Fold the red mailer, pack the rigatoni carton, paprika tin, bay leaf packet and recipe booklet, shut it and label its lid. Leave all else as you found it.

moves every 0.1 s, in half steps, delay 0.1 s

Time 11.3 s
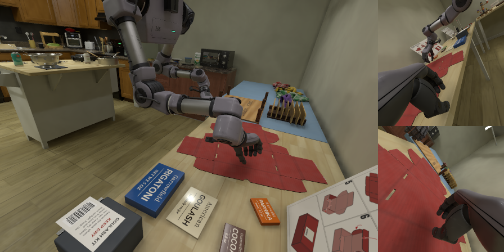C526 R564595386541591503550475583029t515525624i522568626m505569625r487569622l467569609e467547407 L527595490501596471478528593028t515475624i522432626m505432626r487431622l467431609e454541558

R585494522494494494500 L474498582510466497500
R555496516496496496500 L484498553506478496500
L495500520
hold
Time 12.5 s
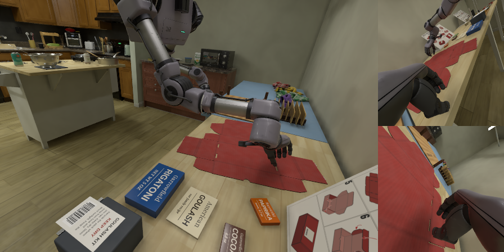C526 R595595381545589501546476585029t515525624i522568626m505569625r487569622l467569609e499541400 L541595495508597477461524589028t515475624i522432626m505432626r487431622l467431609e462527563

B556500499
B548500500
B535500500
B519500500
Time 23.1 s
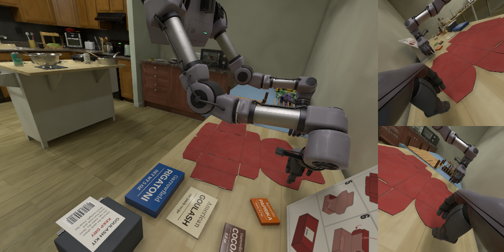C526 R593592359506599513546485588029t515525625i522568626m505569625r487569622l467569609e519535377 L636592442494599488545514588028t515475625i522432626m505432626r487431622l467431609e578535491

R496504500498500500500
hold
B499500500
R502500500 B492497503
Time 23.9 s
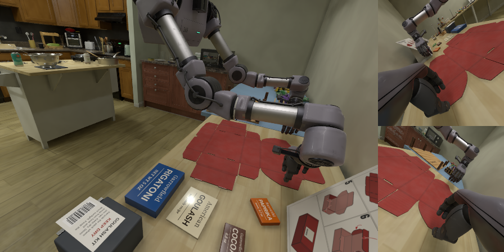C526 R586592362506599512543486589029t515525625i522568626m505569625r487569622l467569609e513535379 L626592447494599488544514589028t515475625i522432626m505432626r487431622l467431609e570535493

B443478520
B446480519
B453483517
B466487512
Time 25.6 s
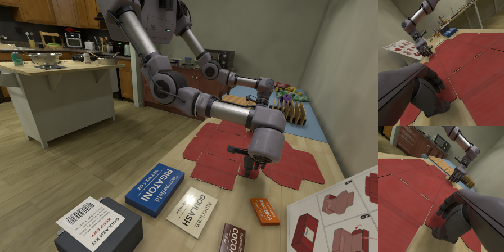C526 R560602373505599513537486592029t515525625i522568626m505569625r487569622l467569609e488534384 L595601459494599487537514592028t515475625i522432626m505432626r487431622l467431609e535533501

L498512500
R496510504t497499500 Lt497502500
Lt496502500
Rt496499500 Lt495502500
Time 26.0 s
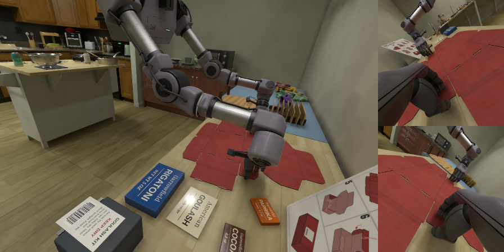C526 R561603373505599512537487592027t518526624i522568626m505569625r487569622l467569609e489533384 L596603459495599488537513592026t518473624i522432626m505432626r487431622l467431609e536532501

R499506510t496498500 L490508493t495503500
R503504518t496498500 L489506485t494503501
R506504523t496499500 L489504481
R505502520t497500500 L489504481
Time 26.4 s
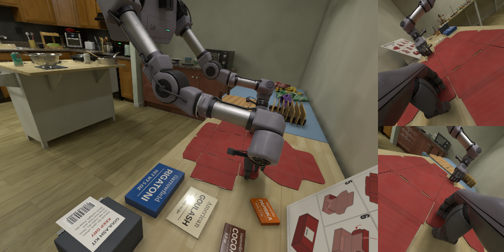C526 R561603374505599512537487592029t515524624i522568626m505569625r487569622l467569609e488533385 L595603458495599489537512592029t516476624i522432626m505432626r487431622l467431609e535533500

R503496514 L489500485
R499490510t499502500 L491494491t498497499
R500484504t501503500 L494486494t500495499
R502480504t502505500 L498480496t501494499
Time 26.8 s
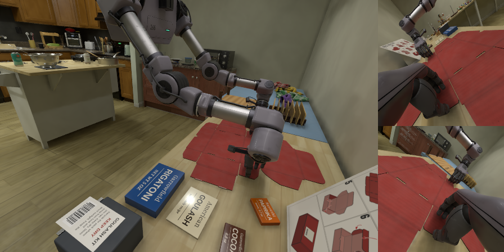C526 R562602377505599512537487592032t512521625i522568626m505569625r487569622l467569609e488535386 L593602456495599488537513592032t511479625i522432626m505432626r487431622l467431609e533534499

R504476506t502506500 L498476496498500500500t502493499
R503474508t502507499 L496476494t503492499
R503474510t502509499 L495474490t503491499
R505474512t502509498 L495472486
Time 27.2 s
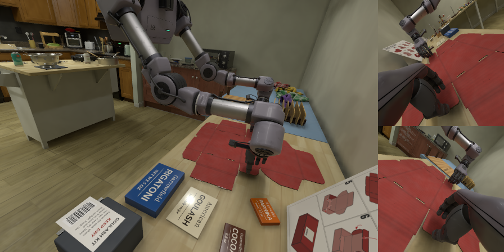C526 R562597377505599513537486592033t513521625i522568626m505569625r487569622l467569609e487536387 L593597455495599488537513592032t513479625i522432626m505432626r487431622l467431609e532536500

R505474514t502510498 L493474485t502490498
R505476516t502511498 L491476483t502489498
R505482516t502511498 L491480485t502489498
R505486514t502511498 L493486485t502489498
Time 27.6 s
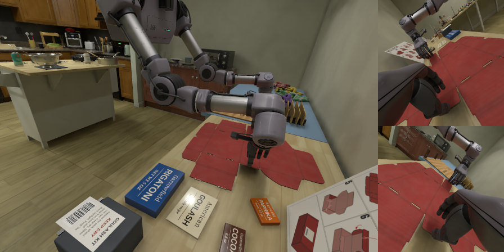C526 R563591380505599512537487592031t515522625i522568626m505569625r487569622l467569609e486537389 L592591452496599488537513592031t514478625i522432626m505432626r487431622l467431609e529537499

R501494510 L495494492t502489498
Rt502510498 Lt502488498
hold
Rt502510498 Lt502489498
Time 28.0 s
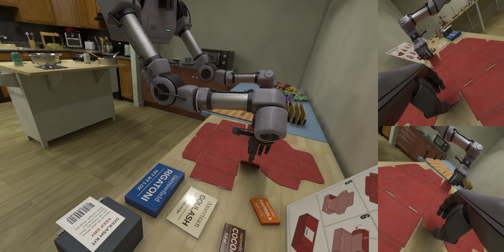C526 R564589381505599512537487592029t515525624i522568626m505569625r487569622l467569609e486537390 L592589451496599488537513592028t515476624i522432626m505432626r487431622l467431609e529537498

R498506502 L496506500496500502500
R486522477509498489500 L504524526486500499500
R472544448516498477500 L514546557472502494500
R468562448516500477500t500508498 L512562557473502492500t501491498
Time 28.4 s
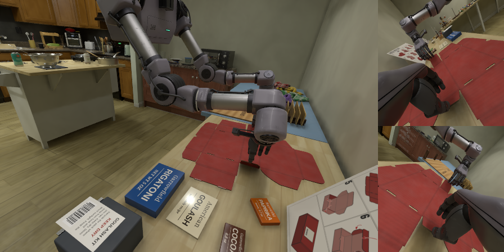C526 R563590379508599514536484592027t516526624i522568626m505569625r487569622l467569609e485537388 L593590453496599484537516592026t516473624i522432626m505432626r487431622l467431609e530537500

R482560471509500483500t499500500 L508560533482500495500t500500499
R502540498502500496500t499493502 L502540500498500500500t499507501
R511514515495500508500t499492502 L497512482510500503500t498509502
R514480525491500515500t499493501 L494480473516498503500t499508502
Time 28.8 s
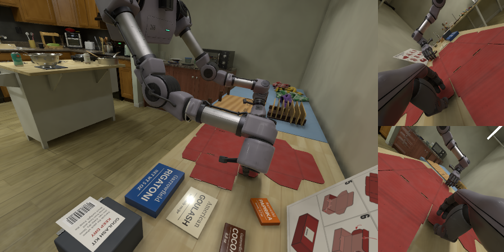C526 R560602373518596521533474591023t516531623i522568626m505569625r487569622l467569609e483536381 L594602460499596472538526589021t516468623i522432626m505432626r487431622l467431609e533536507

R514456529491502515500t499496500 L492456471516498505500t499505501
R514446533498502504500t499499500 L486448469506500502500t500502501
R513452537505500492500 L485450463490500497500t500499500
R511462543512498479500t500501500 L477464458477502492500
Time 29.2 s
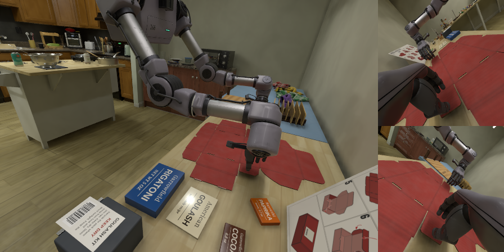C526 R563595378511598516536481591030t515524624i522568626m505569625r487569622l467569609e484538387 L593595454497598481537519591030t515477625i522432626m505432626r487431622l467431609e530537502

R510478549516496471500 L475478456469504492500
R514490555518496467500 L472490450465504489500
R520500562518494467500 L470498442465504489500
R523516568516494473500 L469514436471504492500
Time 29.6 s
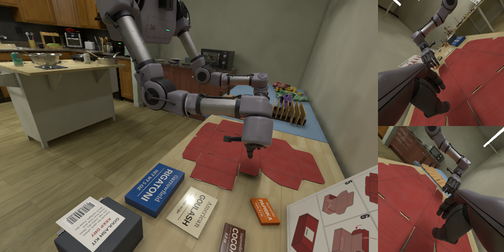C526 R566589388528593526529466589029t515525624i522568626m505569625r487569622l467569609e478542390 L588589444502593462541534585028t515475625i522432626m505432626r487431622l467431609e524542503

R523530568511496481500 L471530436478504494500
R522544556507498490500 L478546446488502495500
R517554541 L483554459494502498500
R510542525 L490542475
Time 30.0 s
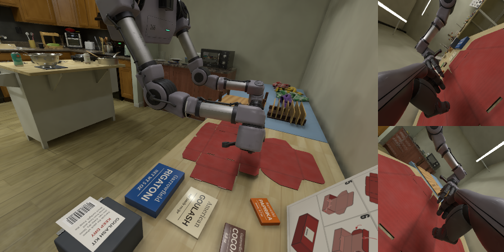C526 R571596403540585535521455587029t515525624i522568626m505569625r487569622l467569609e481542396 L582596430505585448545545577028t515475625i522432626m505432626r487431622l467431609e521542497

R503516508
L500502498
L498500500
hold
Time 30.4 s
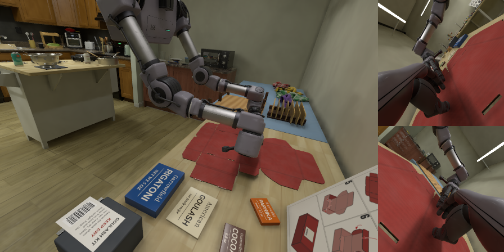C526 R572599405540585535521455587029t515525624i522568626m505569625r487569622l467569609e482541397 L581599428505585447545545577028t515475625i522432626m505432626r487431622l467431609e522541496

hold
hold
hold
R488480467496502506500 L514482531508498503500
R477464434493504514500 L529464564516496505500
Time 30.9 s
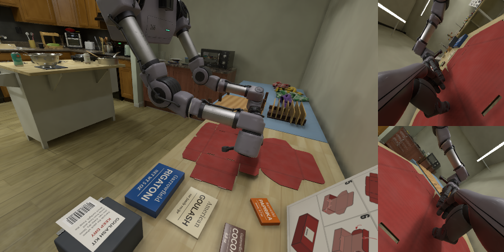C526 R572599405540585535521455587029t515525624i522568626m505569625r487569622l467569609e482541397 L581599428505585447545545577028t515475625i522432626m505432626r487431622l467431609e522541496

R470466414491504517500 L538466583520496505500
R470480412491502517500 L538480585520498505500
R469492407491502517500 L540492589520498505500
R468500411491502517500 L540500587518498507500
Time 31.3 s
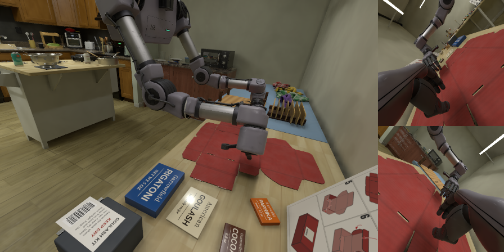C526 R565593387530591528528464589029t515525624i522568626m505569625r487569622l467569609e479541387 L589593446503591459541536584028t515475625i522432626m505432626r487431622l467431609e525541506

R471512426491502515500 L533512573516498505500
R482522449493502510500 L522524552512498503500
R488538469495502508500 L512540529508498503500
R497546488 L505546512506498502500
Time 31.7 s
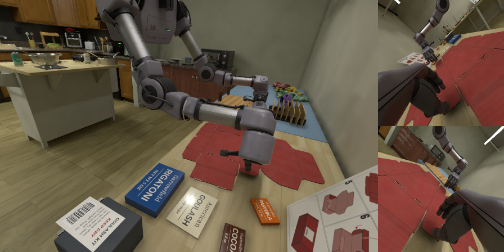C526 R560596374522595523532471590029t515525624i522568626m505569625r487569622l467569609e479538381 L594596459501595468539529587028t515475625i522432626m505432626r487431622l467431609e530538509

R504532502498500504500 L500530496506500500500
R505512508496500506500 L499510490506500500500
R505502514496500506500 L493504485506500502500
R503500514498500506500 L493504485506500502500
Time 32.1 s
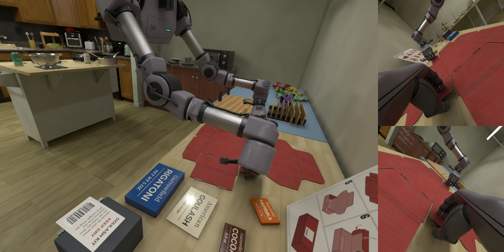C526 R560602373519596521533474591029t515525624i522568626m505569625r487569622l467569609e483535381 L595602460500596472538526589027t515474624i522432626m505432626r487431622l467431609e533536507

R501500510 L493502489
L494502494
hold
R500500500
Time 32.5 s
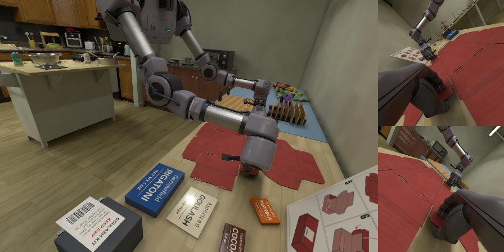C526 R561602375516597520534476591029t515525624i522568626m505569625r487569622l467569609e484536383 L594602458499597475538524589028t515475624i522432626m505432626r487431622l467431609e533536505

R500498500498500502500 L498500498
R504486504496502506500 L496488494508498503500t501500500
R507474511493502512500 L495476488514498505500
R509466517493500512500 L495466480512500505500
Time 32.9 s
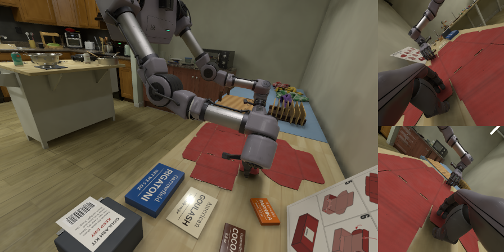C526 R561601375515597518535478591029t515525624i522568626m505569625r487569622l467569609e484536383 L594601458498597476538522590028t515475625i522432626m505432626r487431622l467431609e532536505

R511462521t500501500 L494462475
R512460531504500494500 L488458471494500498500
R511464537511500483500 L480462466482500495500t500498500
R511472545516498475500t501502500 L477472458473502492500
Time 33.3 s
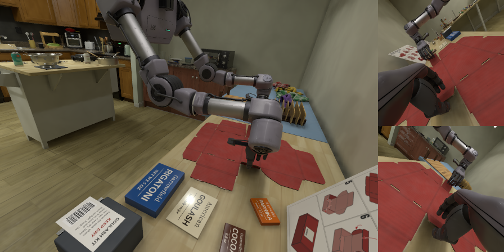C526 R563593379512598516536481591030t515524625i522568626m505569625r487569622l467569609e484538387 L593593453497598480537520591029t515476625i522432626m505432626r487431622l467431609e529538502

R512482549516496471500t501503500 L475482454467504490500
R516492557518494469500 L474492448465506489500t500497499
R519504564518494469500 L470504442465506489500
R521520566514496475500t500502499 L470520440475504492500
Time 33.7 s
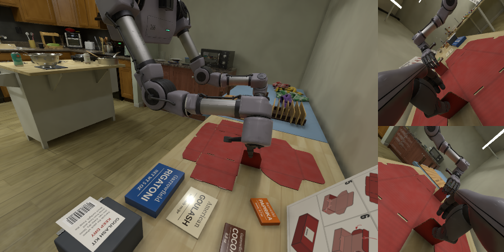C526 R566589390529592527528464589028t515525625i522568626m505569625r487569622l467569609e478542390 L588589443503592460541536584028t515475625i522432626m505432626r487431622l467431609e523542503

R521534564509498485500 L472534440482502495500
R518548553505498492500 L478548448t500499500
R515550535 L485550463
R509534519 L491534479
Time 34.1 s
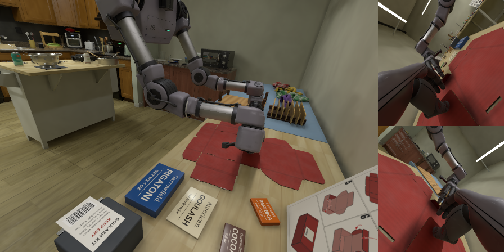C526 R571595403540585535521455587027t515526624i522568626m505569625r487569622l467569609e480542396 L582595431505585448545545577027t515474624i522432626m505432626r487431622l467431609e520543498

R504516506t500499500 L497516492
Rt500498501 L498506500500500500500t500502501
Rt500497501 Lt500504501
R498504502
Rt500495502 Lt501505501
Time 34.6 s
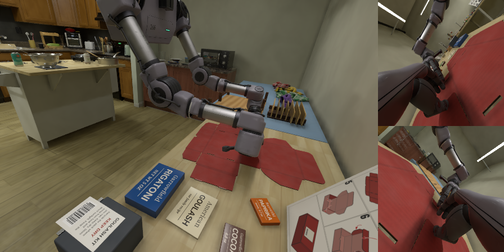C526 R572599405540585534521455587025t515529623i522568626m505569625r487569622l467569609e482541397 L581599428506585448545545577024t514471624i522432626m505432626r487431622l467431609e521542496

R498498502t500494502 L498498500t501506502
R496462498497502508500 L500462504506500504500
R488424493495504514500t500494501 L499426512514498507500t501506501
R469418488493504520500 L488420531517496509500
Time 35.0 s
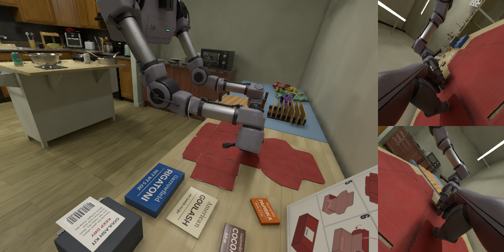C526 R571592404537587532524458587030t515523625i522568626m505569625r487569622l467569609e480543399 L581592429504587451543542579030t515477625i522432626m505432626r487431622l467431609e519543496

R441440484494502524500t500500499 L470440554519498513500t500500499
R415468480498500526500t500502499 L450468575521498516500t500497500
R399484479498500526500 L444482586521498518500t500497500
R391496478496502524500t500502500 L437496590519500515500
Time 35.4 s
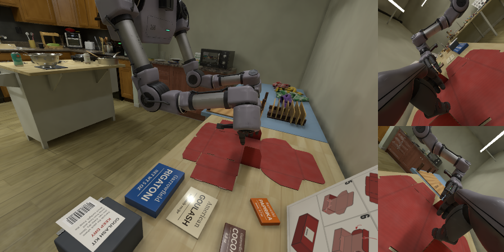C526 R556583400522593529531465588030t515524624i522568626m505569625r487569622l467569609e469548399 L573583442497593464538535586028t516476625i522432626m505432626r487431622l467431609e510548503

R389504480494502522500 L435504592519500513500
R391514482493500518500 L433514589518500507500
R395522482491500515500 L434522583516500503500
R395530486489500511500 L434530583516500499500
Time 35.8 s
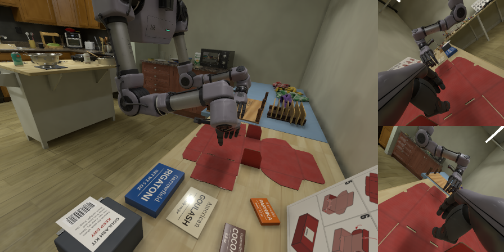C526 R534585396511597524536474590028t515525624i522568626m505569625r487569622l467569609e451552397 L559585461492596475536526589028t516475625i522432626m505432626r487431622l467431609e499552517

R393534488487498509500 L432536583516500497500
R401536489487498507500 L436536578514500497500
R415532490488500505500 L445532566512500497500
R442522494492500503500 L463520545508500497500
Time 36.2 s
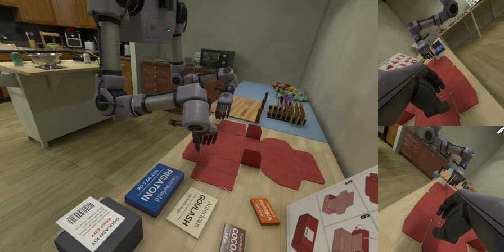C526 R515591394506599516537483591028t515525624i522568626m505569625r487569622l467569609e436553396 L548591475494599484536517592028t516475625i522432626m505432626r487431622l467431609e488553528

R468510496 L480510523504502498500
L495504508
R500500498
hold
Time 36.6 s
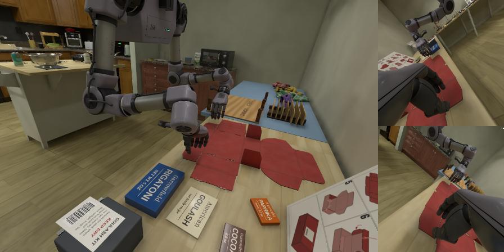C526 R509593393505599513537485592028t515525624i522568626m505569625r487569622l467569609e428552395 L544594480495599487537514592028t516475625i522432626m505432626r487431622l467431609e483553534

hold
R500526500 L500524498
R502548502 L500548496
R500550504 L498550498
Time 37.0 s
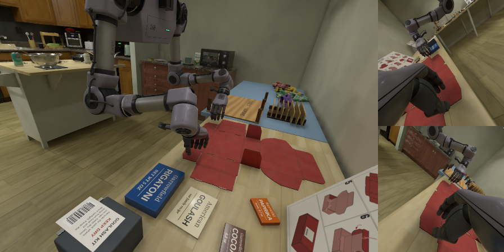C526 R509598393505599514537485592028t515525624i522568626m505569625r487569622l467569609e428553397 L544599480495599487537514592028t516475625i522432626m505432626r487431622l467431609e482553532

R502534504498500500500 L498534498
R504518506 L497516492
R507504513 L495504486
R507502517 L491504481t499500500
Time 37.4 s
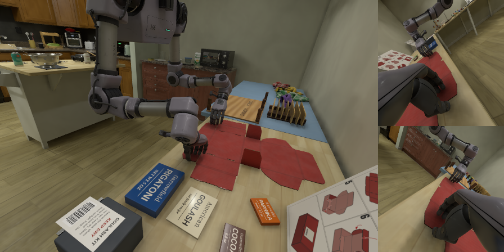C526 R510603394505599513537486592029t515525625i522568626m505569625r487569622l467569609e430553399 L544602479495599487537514592028t516475625i522432626m505432626r487431622l467431609e482553530

R505500518 L491504481
R503496514 L493500487t499498499
R501492508 L495494492t499496499
R502484504t500505499 L496486494t499495499
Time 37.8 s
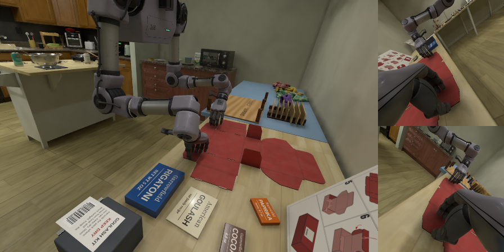C526 R511602397505599512537487592032t515522625i522568626m505569625r487569622l467569609e431554403 L543602476495599487537513592031t515478625i522432626m505432626r487431622l467431609e480554526

R502478504 L498480496
R502476506t501507499 L498476494t500492499
R501474508t501508499 L497474492t501491499
R503472512t501509499 L495470490
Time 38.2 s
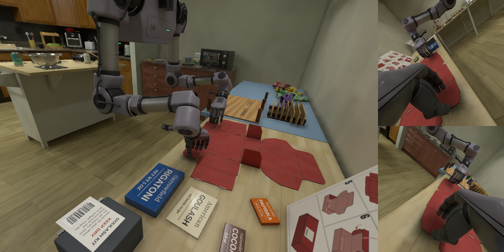C526 R511598398505599512537487592033t514521625i522568626m505569625r487569622l467569609e431554403 L542598476495599487537514592032t514479625i522432626m505432626r487431622l467431609e480554526

R505472514t501510498 L495472488t501489498
R507474515t501511498 L493474485t502489498
R507474517t502512498 L493474483t502488498
R507478515t502513498 L493478483t502487498
